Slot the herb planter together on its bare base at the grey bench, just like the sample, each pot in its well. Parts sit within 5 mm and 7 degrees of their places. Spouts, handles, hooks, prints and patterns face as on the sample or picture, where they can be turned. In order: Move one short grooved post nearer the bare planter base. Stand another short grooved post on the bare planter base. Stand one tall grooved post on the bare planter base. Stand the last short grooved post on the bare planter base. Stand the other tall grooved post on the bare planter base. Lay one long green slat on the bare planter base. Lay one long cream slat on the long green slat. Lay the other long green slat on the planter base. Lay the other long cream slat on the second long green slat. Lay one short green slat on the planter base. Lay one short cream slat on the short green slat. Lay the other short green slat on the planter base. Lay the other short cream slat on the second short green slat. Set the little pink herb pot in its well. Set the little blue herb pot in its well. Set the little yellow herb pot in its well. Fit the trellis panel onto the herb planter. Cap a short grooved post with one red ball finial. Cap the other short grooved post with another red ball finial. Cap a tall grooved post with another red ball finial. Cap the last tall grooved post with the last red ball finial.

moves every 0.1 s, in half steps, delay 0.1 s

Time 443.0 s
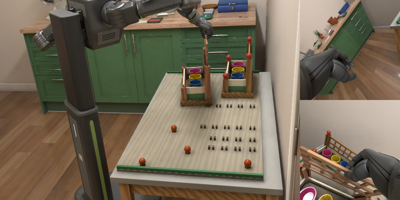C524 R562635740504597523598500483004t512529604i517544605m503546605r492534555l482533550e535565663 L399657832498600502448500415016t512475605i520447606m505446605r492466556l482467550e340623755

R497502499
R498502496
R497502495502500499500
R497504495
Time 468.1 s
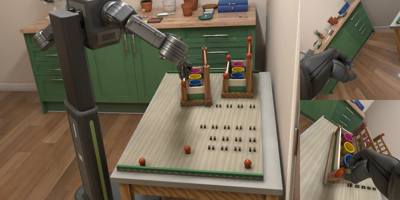C524 R526676706499600499557502582018t513524604i520554606m505554605r492534555l482533550e512610614 L399657832498600502448500415016t512475605i520447606m505446605r492466556l482467550e340623755

Re449558490
Re442564494
Re436568499
Re427574505
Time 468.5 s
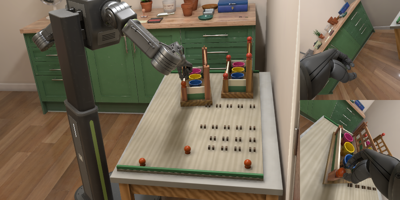C524 R526676706499600499557502582018t513524604i520554606m505554605r492534555l482533550e502621613 L399657832498600502448500415016t512475605i520447606m505446605r492466556l482467550e340623755

Re419578515
Re420574522
hold
hold
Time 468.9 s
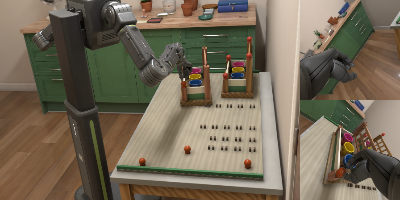C524 R526676705499600499557501582018t513524604i520554606m505554605r492534555l482533550e492631615 L399657832498600502448500415016t512475605i520447606m505446605r492466556l482467550e340623755

hold
hold
R505490478t500497500i500504500m500503500
R511478453500502500500t500491500i500509500m500509500
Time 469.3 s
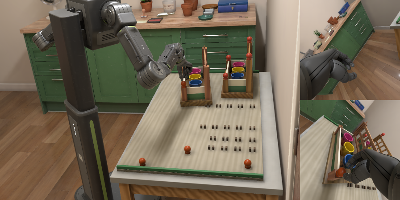C524 R527676705499600499557501582019t513523604i520555606m505555605r492534555l482533550e489633615 L399657832498600502448500415016t512475605i520447606m505446605r492466556l482467550e340623755

R514464421500504500500t500490500i500511500m500511500e498432430
R515456398500506500500t500492500e493406413
R508456384500510500500e476388405
R499460379500514500500e453390412
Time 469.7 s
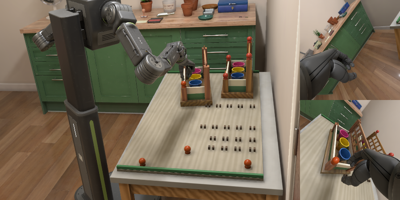C524 R529670691499600499559501581039t513514604i520565606m505565606r492534555l482533550e488623605 L399657832498600502448500415016t512475605i520447606m505446605r492466556l482467550e340623755

R489466377500522500500e415418427
R482474376500528500500e370462448
R474480373497534499500e332504474
R468486369497536499500e309528502
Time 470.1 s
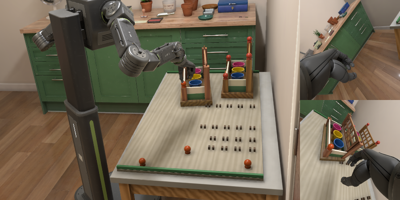C524 R526663667499600501571500570040t513513604i520566606m505566606r492534555l482533550e467609590 L399657832498600502448500415016t512475605i520447606m505446605r492466556l482467550e340623755

R463490367497538499500e304538529
R459496369497540499500e317538552
R456500373498542501500e334536570
R453506374498542501500e354538585
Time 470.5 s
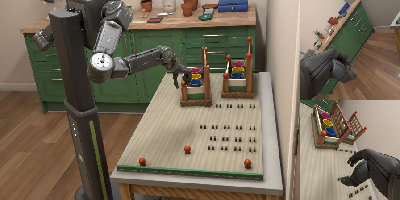C524 R520662644500600501586500551040t513513604i520566606m505566606r492534555l482533550e435615598 L399657832498600502448501415016t512475605i520447606m505446605r492466556l482467550e340623755

R449512376498540501500e378526585
R448516379498540501500e399518582
R444520380498540501500e417514578
R444524383498540501500e434524581
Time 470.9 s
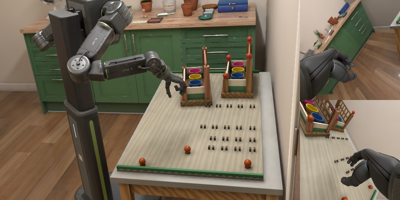C524 R512663625500600500595500532040t513513604i520566606m505566606r492534555l482533550e419618608 L399657832498600502448501415016t512475605i520447606m505446605r492466556l482467550e340623755

R440532385498540501500e448518573
R438538390500540500500e456494547
R435544393500540500500e459462517
R432550397500540500500e465452501
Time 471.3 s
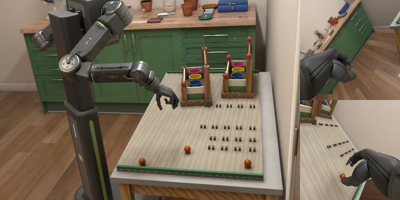C524 R501668604501600500600499509040t513513604i520566606m505566606r492534555l482533550e408619620 L399657832498600502448501415016t512475605i520447606m505446605r492466556l482467550e340623755

R432558401498538501500e473462499
R431568408498534501500e483482506
R430576420498528501500e491496509
R429584432500524500500e498500505
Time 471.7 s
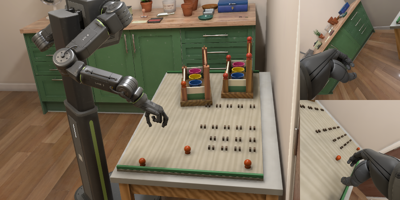C524 R487680585501600500599499484040t513513604i520566606m505566606r492534555l482533550e403612621 L399657832498600502448501415016t512475605i520447606m505446605r492466556l482467550e340623755

R431594446501516502500e505504497
R435598455499510503500e511512495
R447586467e515524500
R459566479e512528508
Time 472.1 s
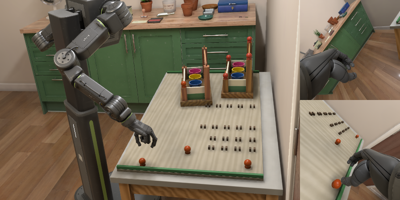C524 R476695577500600501597500477040t513513604i520566606m505566606r492534555l482533550e404613620 L399657832498600502448501415016t512475605i520447606m505446605r492466556l482467550e340623755

R478538490e509520509
Re503508505
hold
hold
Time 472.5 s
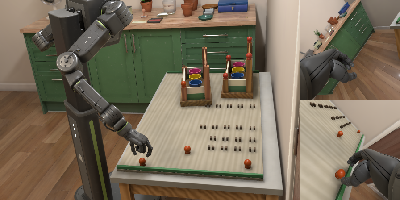C524 R472701575500600500597500477040t513513604i520566606m505566606r492534555l482533550e406617622 L399657832498600502448501415016t512475605i520447606m505446605r492466556l482467550e340623755

hold
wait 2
R505500502
hold
hold
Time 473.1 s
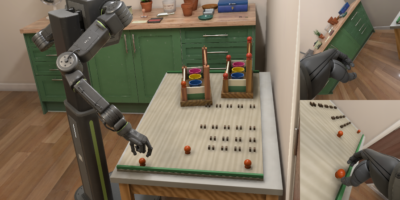C524 R472701575500600500597500477040t513513604i520566606m505566606r492534555l482533550e406617621 L399657832498600502448501415016t512475605i520447606m505446605r492466556l482467550e340623755

hold
R500520500
R498538501
R498548501
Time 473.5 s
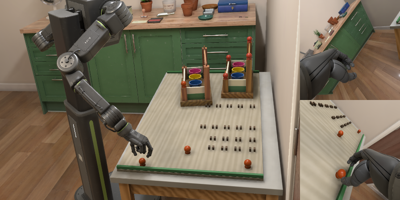C524 R472704575500600500597500477040t513513604i520566606m505566606r492534555l482533550e407619622 L399657832498600502448501415016t512475605i520447606m505446605r492466556l482467550e340623755

R501542502
R503528501
hold
hold
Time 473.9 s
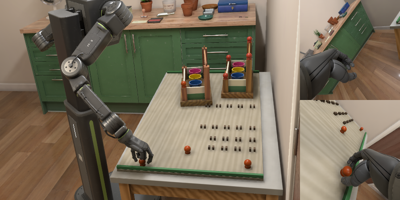C524 R472710575500600500597500477040t513513604i520566606m505566606r492534555l482533550e409623623 L399657832498600502448501415016t512475605i520447606m505446605r492466556l482467550e340623755

hold
Rt500503500i500497500m500497500
Rt500509500i500491500m500491500
Rt500512500i500488500m500488500
Rt500504499i500498499m500498499
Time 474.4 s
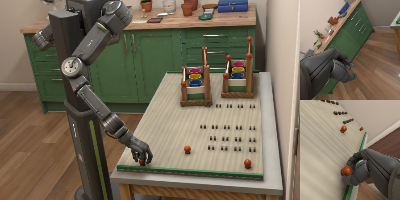C524 R472710575500600500597500477025t513520604i520558606m505558606r492534555l482533550e409623623 L399657832498600502448501415016t512475605i520447606m505446605r492466556l482467550e340623755

Rt501510498i500495499m500495498r500500498l500500499
Rt502518494i499492497m499492496l500500498
Rt502521494i499489497m499489496r500500497
Rt501519494l501500498
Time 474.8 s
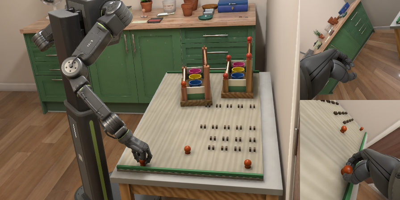C524 R472710575500600500597500477021t513523604i520557605m505557605r492534554l482533548e409623623 L399657832498600502448501415016t512475605i520447606m505446605r492466556l482467550e340623755

Rt501519494i498489497m500490497r500500498l501501498
Rr500500498
Rr500500498l500500498
hold
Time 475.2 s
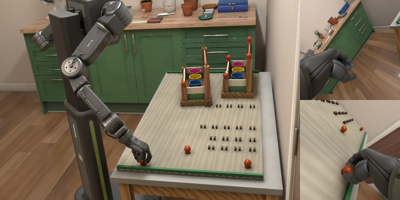C524 R472710575500600500597500477020t513523604i519556605m504556605r492534551l483534546e409623623 L399657832498600502448501415016t512475605i520447606m505446605r492466556l482467550e340623755

Ri499490497r500500498l500500498
R501490502
R503478501
R502462499t501520493r500501498l500501499
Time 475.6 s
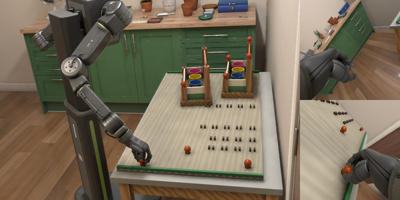C524 R472709575500600500597500477020t513523604i520556605m505556605r492534549l482534544e409622623 L399657832498600502448501415016t512475605i520447606m505446605r492466556l482467550e340623755

R503450501
R500450500e477460489
R501458502e483460486
R503476501r499501499l500501499e490474489
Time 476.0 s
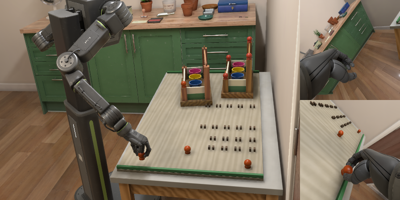C524 R472700575500600500597500477020t512524604i520556605m505557605r492535548l482534543e405615621 L399657832498600502448501415016t512475605i520447606m505446605r492466556l482467550e340623755

Re496488495
hold
hold
hold
R511482510500492500500
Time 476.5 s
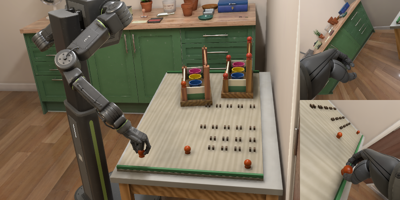C524 R472699575500600500597500477020t512524604i520556605m505557605r491536547l482535542e404614620 L399657832498600502448501415016t512475605i520447606m505446605r492466556l482467550e340623755

R525460521500482500500e493492503
R541434536500470500500e489494510
R551420549501462497500e490498511
R555414562502458499500e494498507
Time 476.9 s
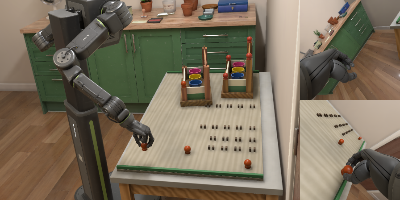C524 R477691580500600500599500489020t512524604i520556605m505557605r491536547l482535542e403613620 L399657832498600502448501415016t512475605i520447606m505446605r492466556l482467550e340623755

R560414572502456499500e498498501
R559422581502454499500e504498494
R559430589502454499500e508498488
R557440599502454499500e515514493
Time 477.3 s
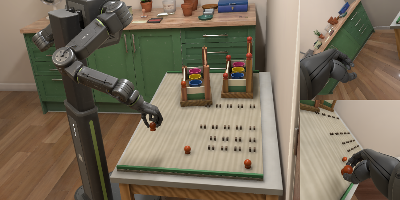C524 R487676592501600500599499516020t512524604i520556605m505557605r491536547l482535542e403612621 L399657832498600502448501415016t512475605i520447606m505446605r492466556l482467550e340623755

R558446606502454499500e524540504
R555452609502454499500e533550505
R554458612503454501500e538538487
R553464614503454501500e545524468
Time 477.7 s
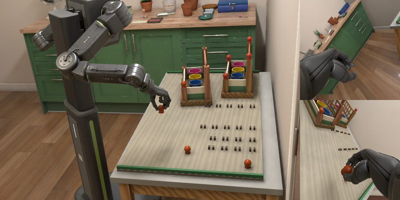C524 R498666613501600500589499546020t512524604i520556605m505557605r491536547l482535542e408618620 L399657832498600502448501415016t512475605i520447606m505446605r492466556l482467550e340623755

R552468617504454500500
R550470618504454498500e563510446
R547474621504454500500e577510442
R546478622503452501500e594518446
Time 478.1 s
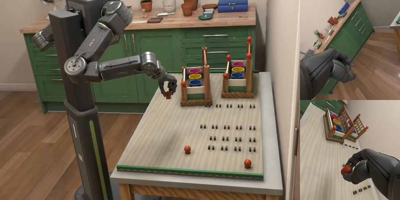C524 R506661634500600502573499569020t512524604i520556605m505557605r491536547l482535542e418621611 L399657832498600502448501415016t512475605i520447606m505446605r492466556l482467550e340623755

R546482624503454501500
R545484625502454499500
R543486626502454499500e642510450
R541488626503454501500e659498453
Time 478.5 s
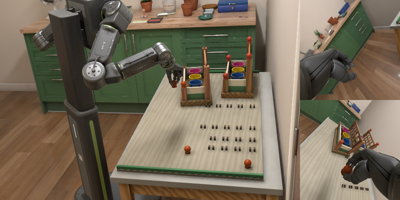C524 R514658656499600502550499586020t512524604i520556605m505557605r491536547l482535542e439625603 L399657832498600502448501415016t512475605i520447606m505446605r492466556l482467550e340623755

R539492627503454501500e674490466
R539494627504456500500
R538496630504460500500
R536498631503466501500e674488532
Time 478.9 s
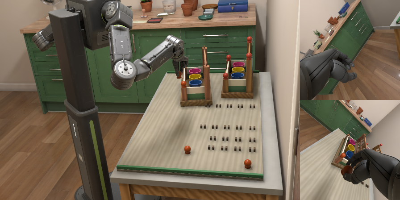C524 R520657676498600502528498596020t512524604i520556605m505557605r491536547l482535542e462624599 L399657832498600502448501415016t512475605i520447606m505446605r492466556l482467550e340623755

R536500629503472501500
R534504625500480500500
R532506626502486499500e604534597
R529508630e589536606
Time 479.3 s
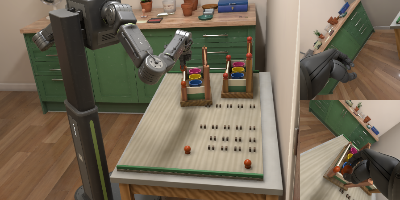C524 R526657698497600502512499599020t512524604i520556605m505557605r491536547l482535542e490625608 L399657832498600502448500415016t512475605i520447606m505446605r492466556l482467550e340623755

R527510631503496501500e579526609
R526512631e565524616
R524514632i498489496e558516616
R519518632e545518620
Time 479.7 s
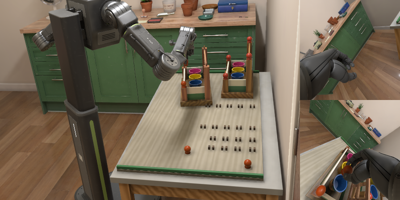C524 R532659724496600502509498600020t512524604i520556605m505557605r491536547l482535542e508631633 L399657832498600502448500415016t512475605i520447606m505446605r492466556l482467550e340623755

R518522630
R514528630
R511532629
R503538626
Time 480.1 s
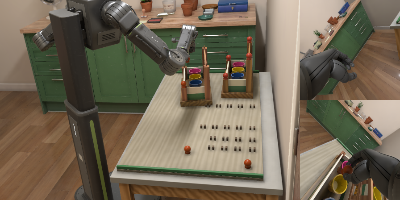C524 R535664748496600502509498600020t512523604i520556605m505557605r491536547l482535542e512634655 L399657832498600502448500415016t512475605i520447606m505446605r492466556l482467550e340623755

R497546623501500497500
R488554618
R485558611
R482552590
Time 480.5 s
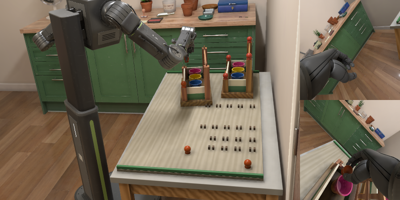C524 R535672767497600502509499600020t512523604i520556605m505557605r491536547l482535542e511635671 L399657832498600502448500415016t512475605i520447606m505446605r492466556l482467550e340623755

R485540567
R491524537
hold
hold
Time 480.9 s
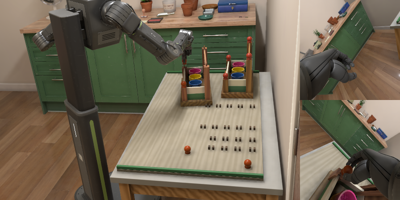C524 R532679778497600502509498600020t512523604i520556605m505557605r491536547l482535542e507634684 L399657832498600502448500415016t512475605i520447606m505446605r492466556l482467550e340623755

R499500498502500499500
hold
hold
R497502497
R495506494503500501500
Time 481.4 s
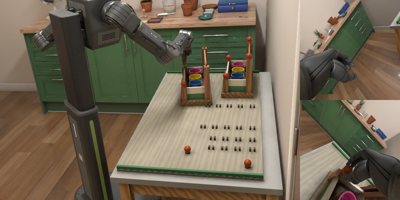C524 R532679778498600503509498600020t512523604i520556605m505557605r491536547l482535542e507634685 L399657832498600502448500415016t512475605i520447606m505446605r492466556l482467550e340623755

R495508494
R497508495
R498508496
R499510498
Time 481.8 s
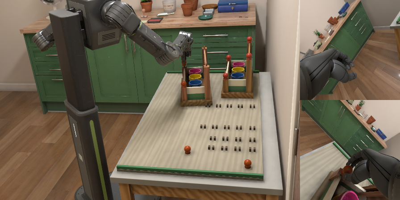C524 R532680778497600504509497600020t512523604i520556605m505557605r491536547l482535542e506635684 L399657832498600502448500415016t512475605i520447606m505446605r492466556l482467550e340623755

R499510498
R501512497
R502514499
R502514499
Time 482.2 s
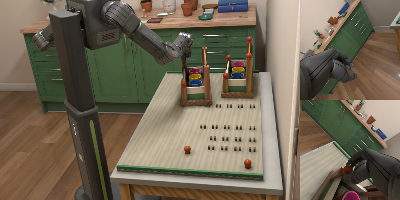C524 R532682778497600504509496600020t512523604i519556604m505557605r491536547l482535542e506635684 L399657832498600502448500415016t512475605i520447606m505446605r492466556l482467550e340623755

R502512499
R501510497
R501498497
hold
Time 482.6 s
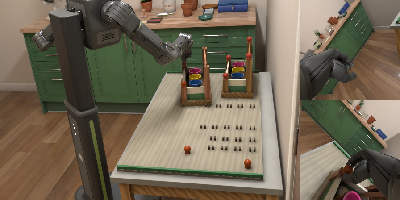C524 R532683778497600504509496600020t512523604i519556604m505556605r491536547l482535542e506635685 L399657832498600502448500415016t512475605i520447606m505446605r492466556l482467550e340623755

hold
hold
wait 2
R498498496t501513497i499493499m501494498
Rt500503500i500498500m500498500
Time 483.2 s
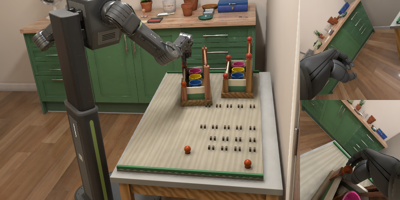C524 R532683778497600504509497600020t512523604i520556604m505557605r491536547l482535542e506635684 L399657832498600502448500415016t512475605i520447606m505446605r492466556l482467550e340623755

Rt500499500i500501500m500501500
Rt500499500
R500500496t500498499i500502499m500502499
Ri500502500m500502500
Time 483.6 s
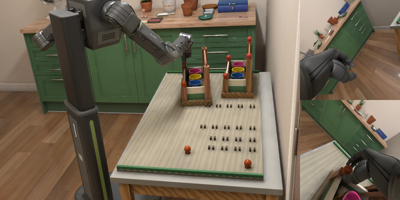C524 R532683778497600504509497600024t512521604i520558605m505559605r491536547l482535542e506635684 L399657832498600502448500415016t512475605i520447606m505446605r492466556l482467550e340623755

hold
Rt500499500m500501500
hold
Rt501498501r500498502l500499501
R499494498
R499484498
R498474496r500500502l500500501
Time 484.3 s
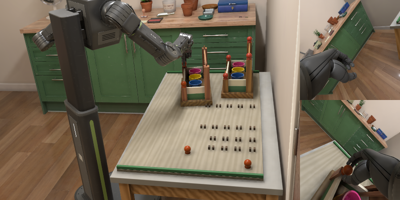C524 R532682778497600504509497600029t512518604i520560605m505561605r491534548l481534543e506635684 L399657832498600502448500415016t512475605i520447606m505446605r492466556l482467550e340623755

R498468496r500501504l501499504
R498470496m501500500r500500504
R499480498i500501500l501498503
Rr500500502l500499502
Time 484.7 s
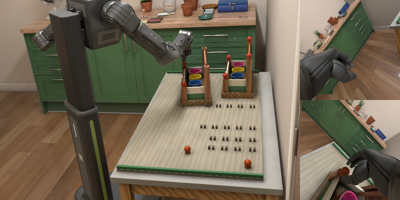C524 R532677778497600504509497600029t513518604i520560605m505561605r491534552l482533547e507634683 L399657832498600502448500415016t512475605i520447606m505446605r492466556l482467550e340623755

Rr500500502l500499502
hold
Rr500500502
Rl500501501
hold
R498498496
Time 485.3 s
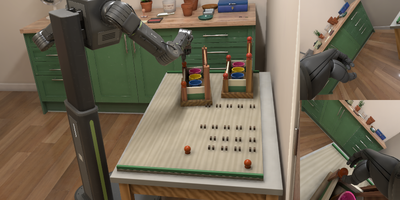C524 R532677778497600504509497600030t513518604i520561605m506561605r491534556l482533550e507634683 L399657832498600502448500415016t512475605i520447606m505446605r492466556l482467550e340623755

R497496495
hold
R498498496
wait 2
R500498500499500498500t500501500m500499500
